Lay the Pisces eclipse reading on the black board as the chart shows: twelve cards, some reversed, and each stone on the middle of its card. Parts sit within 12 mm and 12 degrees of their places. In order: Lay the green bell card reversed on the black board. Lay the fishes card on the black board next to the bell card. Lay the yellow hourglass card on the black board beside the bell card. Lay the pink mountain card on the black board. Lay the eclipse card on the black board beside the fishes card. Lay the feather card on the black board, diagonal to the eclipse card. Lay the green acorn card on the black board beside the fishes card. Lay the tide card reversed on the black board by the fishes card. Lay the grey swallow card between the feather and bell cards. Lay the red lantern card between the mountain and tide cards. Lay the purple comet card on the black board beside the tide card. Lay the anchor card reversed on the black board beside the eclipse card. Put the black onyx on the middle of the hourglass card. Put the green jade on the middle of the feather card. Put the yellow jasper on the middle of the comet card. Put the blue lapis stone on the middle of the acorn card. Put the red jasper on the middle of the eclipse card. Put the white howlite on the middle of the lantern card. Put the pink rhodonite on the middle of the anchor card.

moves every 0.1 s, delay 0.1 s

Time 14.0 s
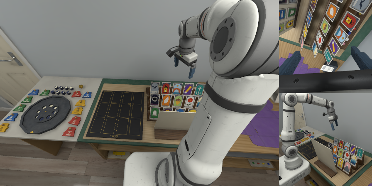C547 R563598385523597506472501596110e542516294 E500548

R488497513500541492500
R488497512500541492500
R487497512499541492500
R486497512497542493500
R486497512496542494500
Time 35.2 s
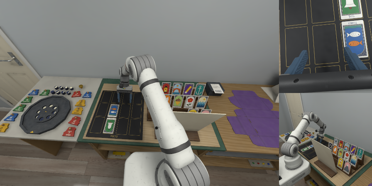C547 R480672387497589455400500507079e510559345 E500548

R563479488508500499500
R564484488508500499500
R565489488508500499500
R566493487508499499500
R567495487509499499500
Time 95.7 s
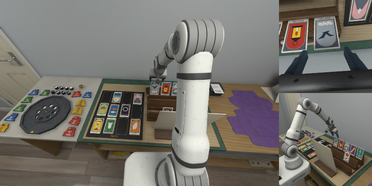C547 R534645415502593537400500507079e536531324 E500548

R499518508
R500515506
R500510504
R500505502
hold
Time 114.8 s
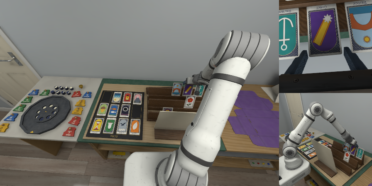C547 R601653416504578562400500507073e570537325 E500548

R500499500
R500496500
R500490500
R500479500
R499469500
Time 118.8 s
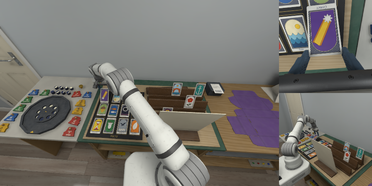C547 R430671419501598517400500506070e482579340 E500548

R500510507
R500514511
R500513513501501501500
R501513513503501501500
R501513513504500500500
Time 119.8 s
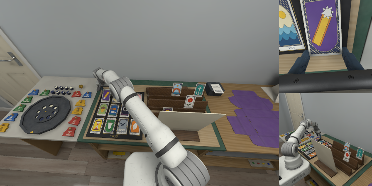C547 R431685430501597524400500507070e481597345 E500548

R500516506501500500500
R500513504501500500500
R500508502
R500504501
hold
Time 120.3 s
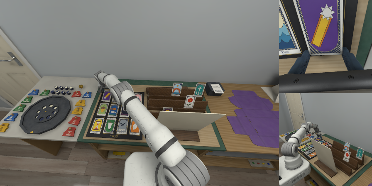C547 R431691432501597525400499507070e481603346 E500548

hold
hold
R500500499500500500510
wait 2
R500499500
hold
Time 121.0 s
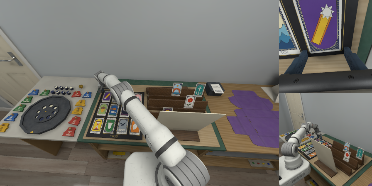C547 R431691432501597525400499507080e481603346 E500548

hold
R501498500
R502494500
R508488499
R518482497501500500500
R532478496
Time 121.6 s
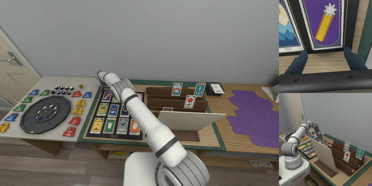C547 R435687432501597526400499507080e483594346 E500548

R546476495501500499500
R554476494
R558476492501500500500
R559477492
R560477492
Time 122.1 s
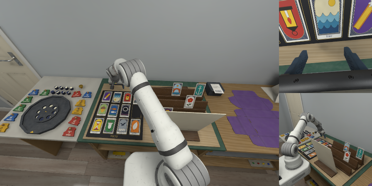C547 R463674429501596528400499507080e498566344 E500548

R560477493500500499500
R559477493501500499500
R560479492
R560481492501500500500
R561482493
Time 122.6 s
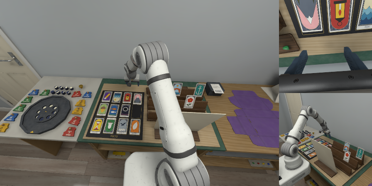C547 R496663424501595530400499506080e516548338 E500548

R561483492501500499500
R561483492
R561483493501501500500
R562483493501501500500
R561484493501500499500
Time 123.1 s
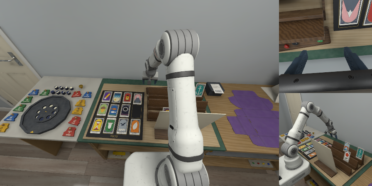C547 R529653420502595532400499507080e534537332 E500548

R561484492501500499500
R561484492501500500500
R562483493501500500500
R561484493
R561483493501500499500
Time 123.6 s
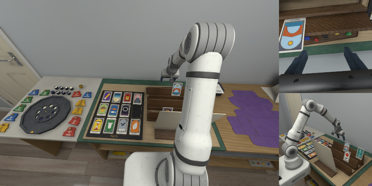C547 R562645416502594534400500506080e549532325 E500548

R561484492501500499500
R561486492502500500500
R561489493
R562495493501500499500
R562503493501500499500
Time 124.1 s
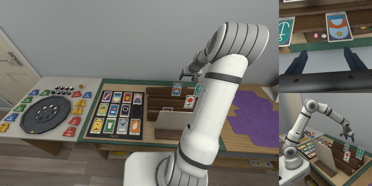C547 R596638412502593536400500506080e563532321 E500548

R559509493
R553512494501500500500
R543511495
R530507496
R516503498
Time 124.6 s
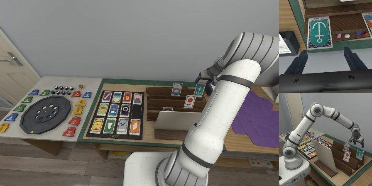C547 R622643409502593537400500506080e577538322 E500548

R505501499
R501500500
hold
hold
R499505503501501500500
R499511506
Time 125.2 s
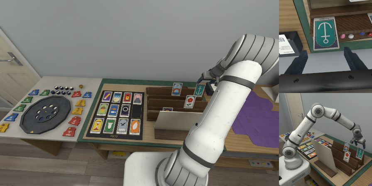C547 R623644409503593537400500506080e578539323 E500548

R500516508
R501518508
R500515506
R500511504
R500505502
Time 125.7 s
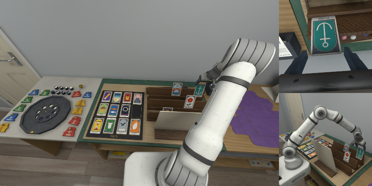C547 R623652412503593538400500507080e580544327 E500548

hold
hold
R500499500500500500489
hold
R500500500
hold
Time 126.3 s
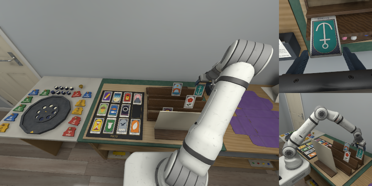C547 R623653413503593538400500507070e580545328 E500548

hold
R500496500
R499490499500499500500
R496480497501493500500
R492472494501486500500
R486464490502475500500
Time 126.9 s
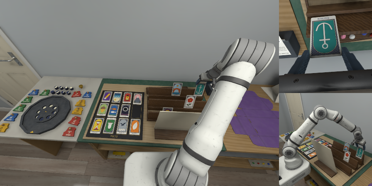C547 R622647412500592539400500500070e578541324 E500548

R480459486503466501500
R473459483502461501500
R467465481499458500500
R458479480495459496500
R451492480491461492500
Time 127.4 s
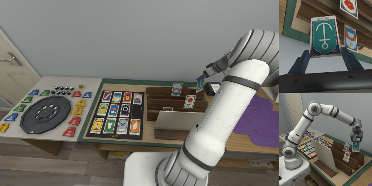C547 R608628404477592531422501438070e573533317 E500548

R444504480489463487500
R441512481489464483500
R440515482491465480500
R441515483494465479500
R442514484497465478500
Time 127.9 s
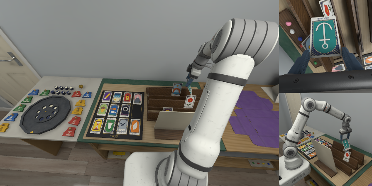C547 R577632393495600502479501402070e553526315 E500548

R442513485500465478500
R441512488504465479500
R441512489506465479500
R441512490509465480500
R440511492511465481500
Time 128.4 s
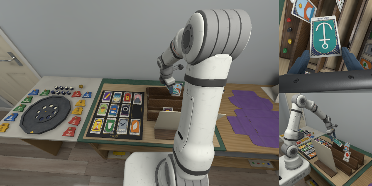C547 R545639387532593516544500410070e532522308 E500548

R440511493513466484500
R441513494514467487500
R444520492512469492500
R449530489507471496500
R458543486500474500500
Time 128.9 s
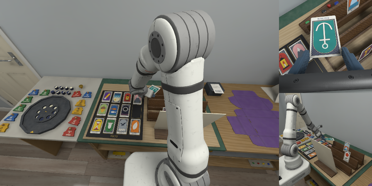C547 R513648382531577556588500452070e516524307 E500548

R467553484494477503500
R475555484490480504500
R480551484489483503500
R486539488491488502500
R491525493494492501500
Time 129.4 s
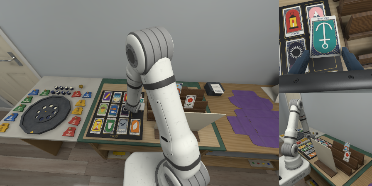C547 R497675372506585553599500488070e505536321 E500548

R496512497
hold
hold
hold
hold
R500504497
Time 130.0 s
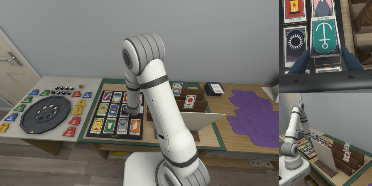C547 R496679371503587550600500493070e504538323 E500548

R500510493500499500500
R500514492
R500516493
R500517493
R499516494
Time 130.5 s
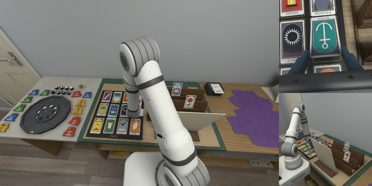C547 R496686368503587550600500494070e500544328 E500548

R499512496
R500509497
hold
hold
R500500500
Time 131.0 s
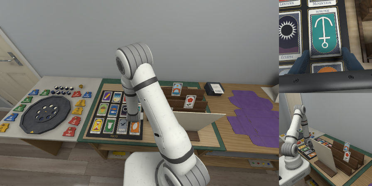C547 R495691366503587550600500494070e498548330 E500548

hold
R500500500500500500509
hold
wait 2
R500499500
R501495501
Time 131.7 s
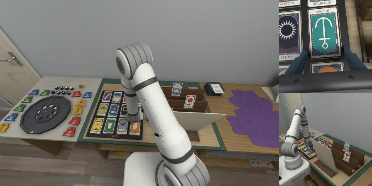C547 R495691366503587550600500494079e498548330 E500548

R503490503500501500500
R508481508501504500500
R514471515501507500500
R523463523502510500500
R530458530502513499500
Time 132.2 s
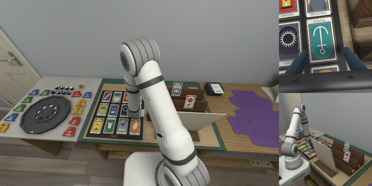C547 R500681371507586550599500487079e507538325 E500548

R534456534502515499500
R535455535502516499500
R536455535503517499500
R536455534502518498500
R537455532501522498500
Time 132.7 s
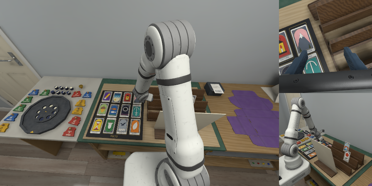C547 R519657390522583550591501459079e522527316 E500548

R539456529500527499500
R542457525499534500500
R543457523499539501500
R543458521498542502500
R543458520498543503500
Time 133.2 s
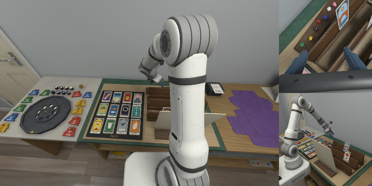C547 R541633405546584528552500415079e529527318 E500548

R542458520499544503500
R541458520500544502500
R540458520500543502500
R538460521500541502500
R533467519501538502500
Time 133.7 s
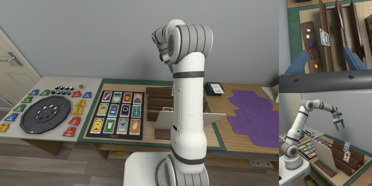C547 R563609416547588487474500404079e539540335 E500548

R528475517502534502500
R525484516503533503500
R521500516507536506500
R517518518511538508500
R512535518515538508500
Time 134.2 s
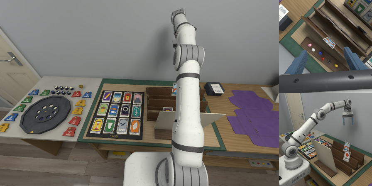C547 R577602425522593470419500441079e553563352 E500548

R508545517518537507500
R506544515519535505500
R505538513517530503500
R504528510513521501500
R502517507508513499500
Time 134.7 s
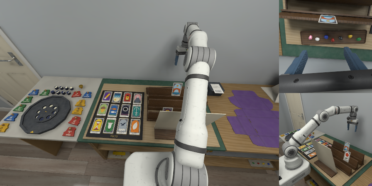C547 R581623433499600494400499499079e559556346 E500548

R501507503504506499500
hold
hold
hold
R497507500500502500461
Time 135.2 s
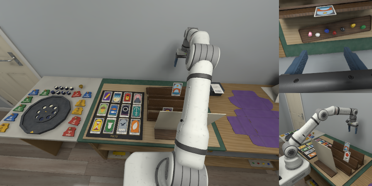C547 R581626435500600500400500507079e559555345 E500548

R493517501500504500500
R487532502500508500500
R482543503500512500500
R477552503500514500500
R475558503500515500500
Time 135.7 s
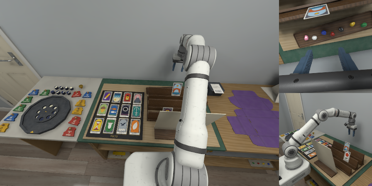C547 R575641436500600500402500521047e556559349 E500548

R475560504500516500500
R475559504500516500500
R477555503501515499500
R480548503501513499500
R485535502500510500500
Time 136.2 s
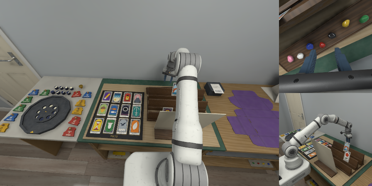C547 R562673438500600500412500548040e550572357 E500548

R491522501500506501500
R496510500
R499502500501501500500
hold
hold
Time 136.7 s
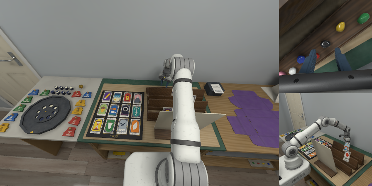C547 R558681438500600500417500555040e549576358 E500548

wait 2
R499505499
R499512498499500500500
R499517498
R499518498
R499516499
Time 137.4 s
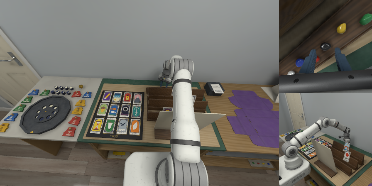C547 R558686438500600499417500555040e549579360 E500548

R500515499
R500512500
R500508500
R500504500
hold
